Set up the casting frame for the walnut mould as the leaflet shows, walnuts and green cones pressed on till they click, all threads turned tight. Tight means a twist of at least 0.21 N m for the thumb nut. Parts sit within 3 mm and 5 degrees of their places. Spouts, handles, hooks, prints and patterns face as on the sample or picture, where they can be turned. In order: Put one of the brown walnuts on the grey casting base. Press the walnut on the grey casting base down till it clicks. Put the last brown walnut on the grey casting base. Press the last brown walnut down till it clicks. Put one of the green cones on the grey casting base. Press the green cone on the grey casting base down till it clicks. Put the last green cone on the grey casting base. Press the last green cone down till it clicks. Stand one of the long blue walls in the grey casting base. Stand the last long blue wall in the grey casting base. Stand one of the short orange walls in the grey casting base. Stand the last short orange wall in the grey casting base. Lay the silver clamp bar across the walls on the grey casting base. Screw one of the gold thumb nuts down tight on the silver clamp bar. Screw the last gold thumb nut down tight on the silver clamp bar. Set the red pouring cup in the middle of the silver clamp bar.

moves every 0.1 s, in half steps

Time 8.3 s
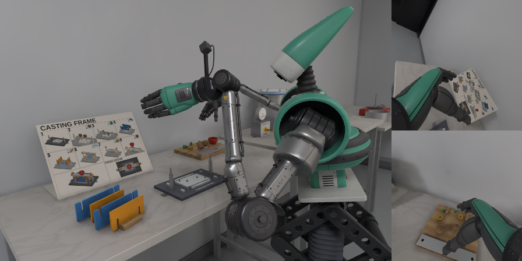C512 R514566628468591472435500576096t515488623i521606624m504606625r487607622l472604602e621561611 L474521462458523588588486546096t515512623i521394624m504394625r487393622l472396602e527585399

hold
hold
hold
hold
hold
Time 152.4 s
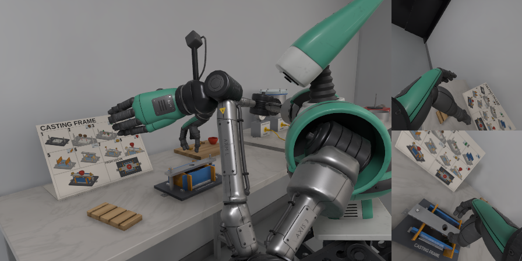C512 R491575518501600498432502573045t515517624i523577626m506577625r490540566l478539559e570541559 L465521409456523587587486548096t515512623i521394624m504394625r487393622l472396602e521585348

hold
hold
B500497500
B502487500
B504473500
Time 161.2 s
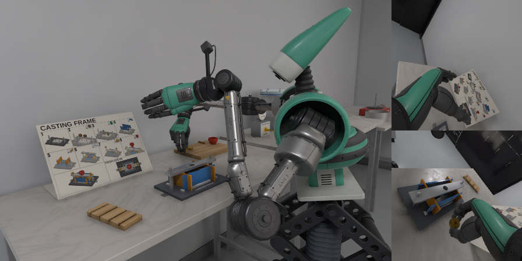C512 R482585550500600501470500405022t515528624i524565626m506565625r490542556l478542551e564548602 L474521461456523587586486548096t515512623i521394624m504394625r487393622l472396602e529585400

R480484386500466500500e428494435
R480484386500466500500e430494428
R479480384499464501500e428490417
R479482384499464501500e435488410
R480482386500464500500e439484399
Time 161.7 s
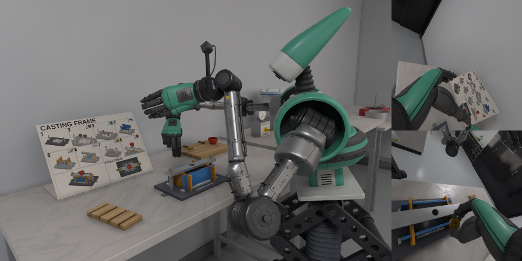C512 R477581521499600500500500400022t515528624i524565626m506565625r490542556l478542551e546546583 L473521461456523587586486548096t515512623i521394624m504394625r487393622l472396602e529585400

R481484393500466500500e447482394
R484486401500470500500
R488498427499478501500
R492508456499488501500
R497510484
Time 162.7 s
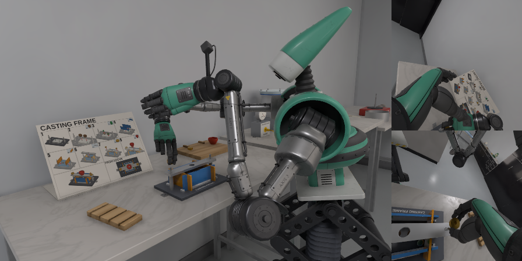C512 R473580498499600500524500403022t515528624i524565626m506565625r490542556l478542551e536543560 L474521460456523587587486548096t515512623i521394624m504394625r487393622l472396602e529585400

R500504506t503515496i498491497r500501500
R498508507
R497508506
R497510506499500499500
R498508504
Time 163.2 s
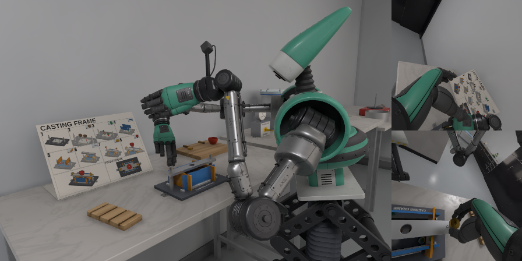C512 R472582500500600500524500403022t517528625i524565626m506565625r490543556l478542551e536544560 L474521461456523587587486548096t515512623i521394624m504394625r487393622l472396602e529585400

R498508504
R500508503
R500510503
R501512501
R500510500t500515496m500494498
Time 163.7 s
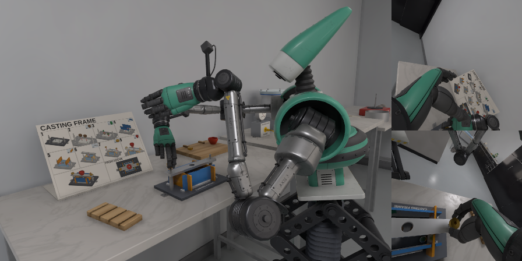C512 R472585501500600500524500403022t517528625i524565625m506564625r490543556l478542551e536545560 L474521461456523587587486548096t515512623i521394624m504394625r487393622l472396602e529585400

R500498500
hold
hold
hold
hold
hold
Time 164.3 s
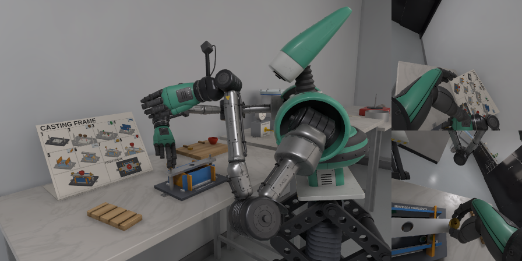C512 R472584501500600500524500403022t516528625i524565625m507565625r490543556l478542551e536546560 L474521461456523587587486548096t515512623i521394624m504394625r487393622l472396602e529585400

hold
R503500500
R504500502
R503500503
R500498503
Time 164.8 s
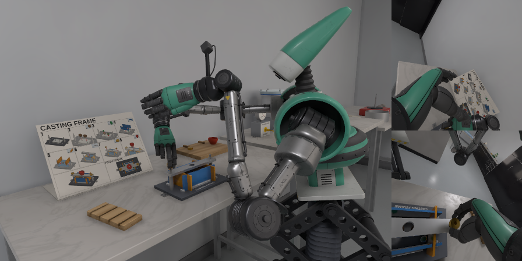C512 R472585501500600500524500403022t515528625i524565625m507565625r490543556l478542551e537546561 L473521461456523587587486548096t515512623i521394624m504394625r487393622l472396602e529585400

R499498501
R497500500
R497500497
hold
R500498497
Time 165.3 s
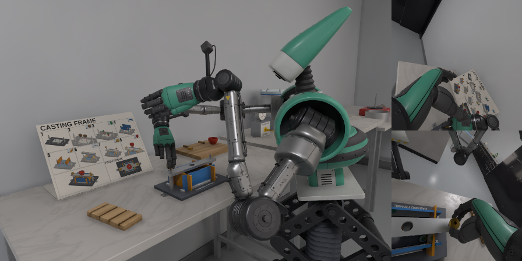C512 R472585501500600500524500403022t515528625i524565625m507565625r490543556l478542551e536546560 L474521461456523587587486548096t515512623i521394624m504394625r487393622l472396602e529585400

R500498497
R502500496
hold
R503498497
R504498499
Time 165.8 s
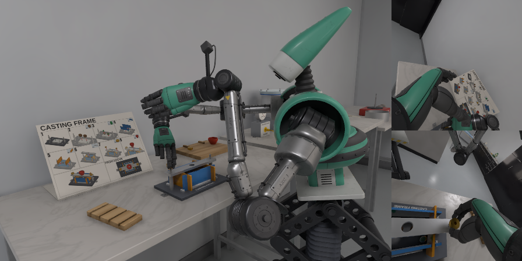C512 R472585501500600500524500403022t515527625i524564625m507564625r490543556l478542551e536546560 L473521461456523587587486548096t515512623i521394624m504394625r487393622l472396602e529585400

R504500499
R503500500
R503500500
R503500503
hold
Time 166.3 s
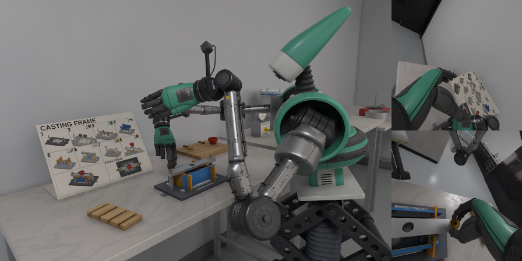C512 R472585501500600500524500403022t515527625i524564625m507565625r490543556l478542551e537546561 L473521461456523587586486548096t515512623i521394624m504394625r487393622l472396602e529585400

hold
hold
R499500499
R497502497
R497506497
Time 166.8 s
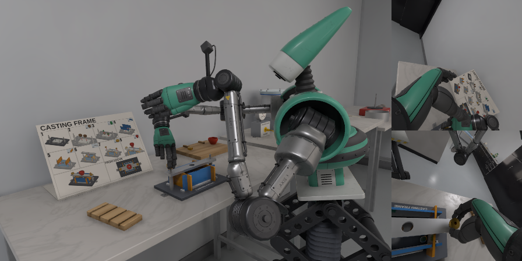C512 R472585501500600500524500403022t515527625i524564625m507565625r490543556l478542551e536546560 L474521461456523587587486548096t515512623i521394624m504394625r487393622l472396602e529585400

R499508499501500501500
R501510499
R501512499
R500512500
R499510499
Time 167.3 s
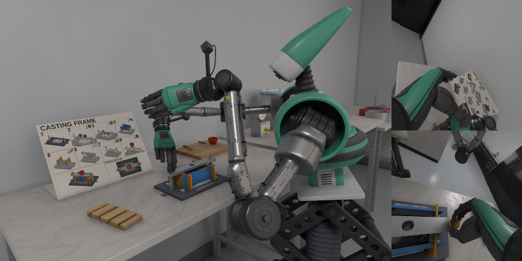C512 R472588501499600500524500403022t515527625i524564625m507564625r490543556l478542551e537547560 L474521461456523587587486548096t515512623i521394624m504394625r487393622l472396602e529585400

R500506497
R500498500
R500498500t502516496i499493498
hold
hold
hold
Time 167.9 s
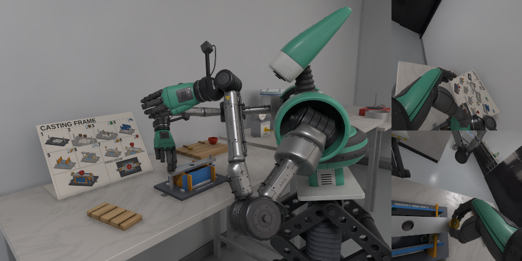C512 R472588501499600500524500403022t516527625i524564625m507564625r490543556l478542551e537548560 L474521461456523587587486548096t515512623i521394624m504394625r487393622l472396602e529585400

hold
R500500497500528500500
R500500497500560500500
R500502500500588500500
R500502500499598501500e533490584
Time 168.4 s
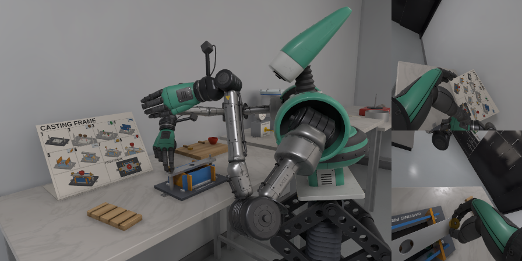C512 R472588501500600501480501402022t516527625i524564625m507564625r490543556l478542551e540549571 L474521461456523587587486548096t515512623i521394624m504394625r487393622l472396602e529585400

R500502500499598501500
R499502499499590501500t501512497i499495499m499496499
R499502499499570501500t500504499i500498499m500498499
R499502499499546501500t500499500i500501500m500501500
R497502497500522500500t501499500i500502500
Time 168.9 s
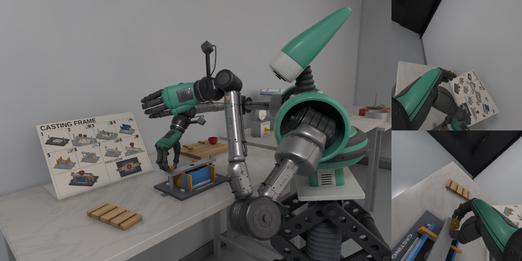C512 R472588501499600500429499430025t515525625i524564625m507565625r490543556l478542551e545543581 L474521461456523587587486548096t515512623i521394624m504394625r487393622l472396602e529585400

R497504497t501499500i500503500m500502500
R496502496t501499500i500503500m500503500
R495502494t500496500i500506500m500506500r500499501l500499501
R493502493499500499500t500495499i500507500m500507500r500497503l501498503
R495504491t500496499m500506500r500498506l501498505
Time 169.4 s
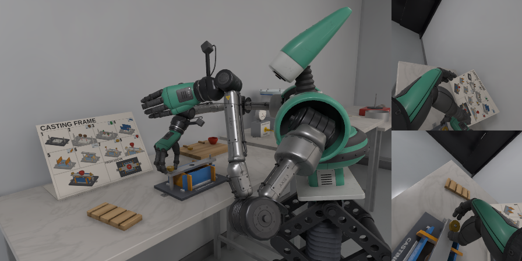C512 R471589499500600500428499431039t515518625i524572625m507572625r490541558l478540553e544543580 L474521461456523587587486548096t515512623i521394624m504394625r487393622l472396602e529585400

R502502482500492500500r500500505
R511500471500480500500r500500504
R508498464500474500500t500502499l500500502e489500475
R499500466500474500500t500504500r500500502
R486498472500476500500t499505500r500500502l500500502
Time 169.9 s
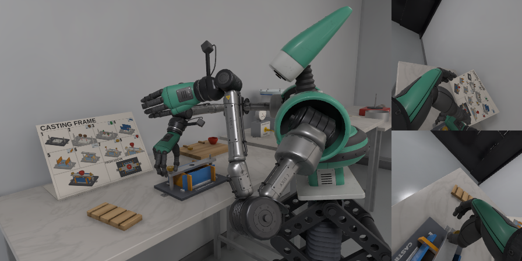C512 R471589492500600500441500419043t516516624i524573625m507574625r490540563l478539557e542544575 L474521461456523587587486548096t515512623i521394624m504394625r487393622l472396602e529585400

R480502483500476500500t498505500r500500502
R472498496500476500500t497505500r500500502l500500502
R470500508500474500500t495505499
R473500521500474500500t493502500r500500501
R484502530500474500500t492498500
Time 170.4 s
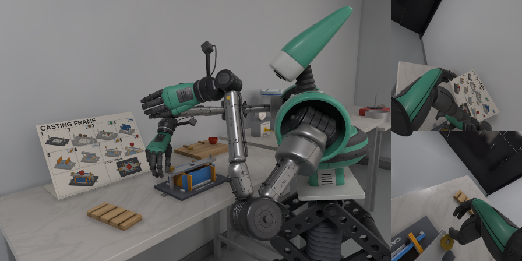C512 R466588492500600500459500409031t516528623i524573625m507574625r490540566l478539559e539547567 L474521460456523587586486548096t515512623i521394624m504394625r487393622l472396602e529585400

R498502537500474500500t493494501l501500500
R512502535500474500500t496491501
R525500528500476500500t499489501
R536500516499476499500t502491501
R538498503499476499500t504495501
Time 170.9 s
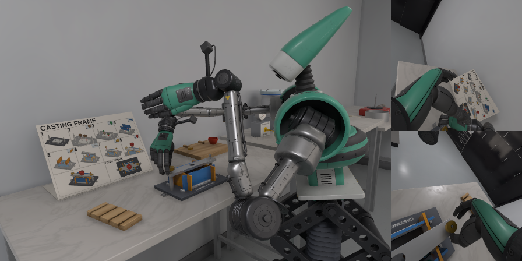C512 R470589498500600499480499402042t510516624i524573625m507574625r490540566l479539559e540549570 L473521461456523587587486548096t515512623i521394624m504394625r487393622l472396602e529585400

R539500492501474499500t505498501
R532500482501474499500t505501500
R527498473500474500500t504503500
R513498470500476500500t503504500e489494473
R500498470500476500500t501507499
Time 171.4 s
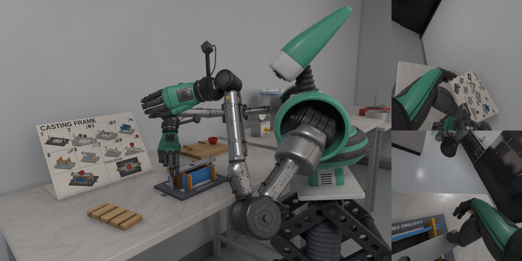C512 R477589493500600500502500400043t518515625i524573625m507574625r490540566l479539559e539550568 L474521461456523587587486548096t515512623i521394624m504394625r487393622l472396602e529585400

R486500475500476500500t500506499
R477498483499476499500t497506499
R471500494500474500500t493505500e484478434
R468500507500476500500t491501500e486472437
R472502520500484500500t491497500e494474457
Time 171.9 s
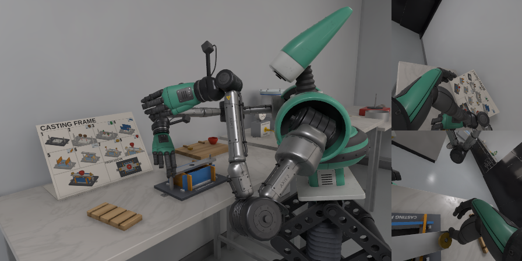C512 R471588490500600500523500403031t516527623i524573625m507574625r490540566l479539559e535546553 L474521460455523587586486548096t515512623i521394624m504394625r487393622l472396602e529585400

R479502530t493493501e497482481
R491500535t496491501
R504500537t498490501
R517500531t501493501
R527500521t503496501
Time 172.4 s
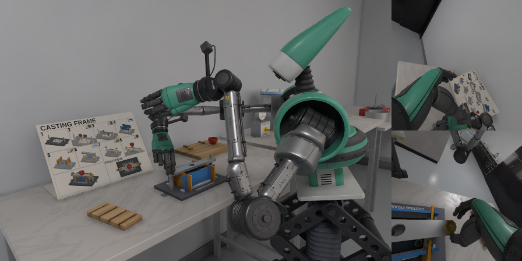C512 R471589497500600500524500403042t510517624i524573625m507574625r490540566l479539559e536544556 L473521461456523587587486548096t515512623i521394624m504394625r487393622l472396602e529585400

R534500507t504498500
R533500497t505501500
R529500484t505503500
R521500476t504505500
R509500471t502506500
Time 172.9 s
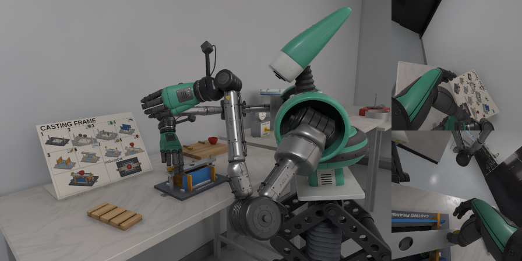C512 R478589495500600500524500403043t517515625i524573625m507574625r490540566l479539559e537546564 L474521461456523587587486548096t515512623i521394624m504394625r487393622l472396602e529585400

R496500469t500506499
R483498472t498505499
R473498479t496504499
R465498491t493502500
R462500502t491499500
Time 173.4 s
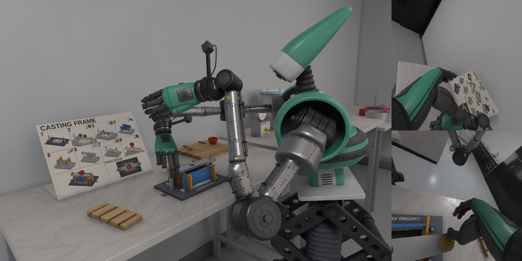C512 R474588489500600500524500403032t519526623i524573625m507574625r490540566l479539559e535545555 L474521460456523587586486548096t515512623i521394624m504394625r487393622l472396602e529585400

R467502517t491496501
R475502526t493493501
R488502532t496491501
R501500534t499491501
R516500529t501494500
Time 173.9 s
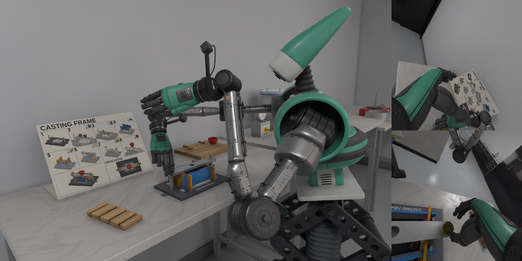C512 R470589496500600500524500403040t510518624i524573625m507574625r490540566l479539559e535545553 L473521461456523587587486548096t515512623i521394624m504394625r487393622l472396602e529585400

R523500522t503496500
R518500514t504499500
R508498506t505501500
Rt504503500
Rt502504500
hold
